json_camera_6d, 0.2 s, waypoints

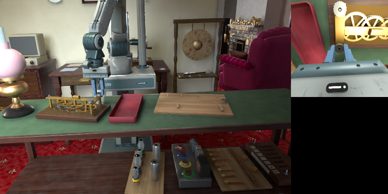R -210 -20 985, 3 94 34, -99 -1 12, 23. Base. Camera 398, -3 -94 -33
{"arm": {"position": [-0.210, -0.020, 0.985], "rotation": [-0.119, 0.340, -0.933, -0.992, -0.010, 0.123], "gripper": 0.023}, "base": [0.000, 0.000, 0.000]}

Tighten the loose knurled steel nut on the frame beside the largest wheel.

{"arm": {"position": [-0.211, -0.020, 0.985], "rotation": [-0.117, 0.339, -0.933, -0.993, -0.017, 0.119], "gripper": 0.000}, "base": [0.000, 0.000, 0.000]}
